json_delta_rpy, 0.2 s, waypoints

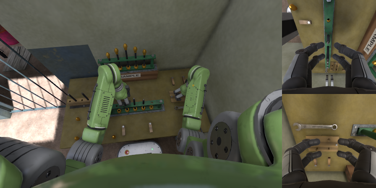R 407 -320 118, -1 0 -100, -3 100 0, 41, tips 19 -28 131, 18 29 131, -18 28 131, -18 -28 131. L 395 44 212, 0 -16 -99, 100 0 0, 24, tips 18 20 147, 18 -20 147, -18 -18 146, -18 18 146. Base. Camera 93 -8 886, 43 -5 -90, -11 -99 0

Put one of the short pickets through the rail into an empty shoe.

{"right": {"position": {"x": -0.6, "y": 0.5, "z": 0.2}, "rotation": {"roll": -0.1, "pitch": 0.0, "yaw": 0.0}, "grip": 0.33, "thumb": {"thumb_x": 0.0, "thumb_y": -0.8, "thumb_z": 1.0}, "index": {"index_x": 0.0, "index_y": 0.5, "index_z": -0.2}, "middle": {"middle_x": 0.0, "middle_y": -0.9, "middle_z": 0.2}, "ring": {"ring_x": 0.0, "ring_y": 0.4, "ring_z": 0.1}}, "left": {"position": {"x": 13.4, "y": 28.7, "z": 0.0}, "rotation": {"roll": 0.1, "pitch": 0.2, "yaw": 0.0}, "grip": 0.20, "thumb": {"thumb_x": 0.0, "thumb_y": 0.2, "thumb_z": 0.0}, "index": {"index_x": 0.0, "index_y": 0.2, "index_z": 0.1}, "middle": {"middle_x": 0.0, "middle_y": 0.0, "middle_z": -0.2}, "ring": {"ring_x": 0.0, "ring_y": 2.0, "ring_z": -0.2}}, "base": {"forward": 0.1, "left": -0.2, "turn_left": 0.0}}
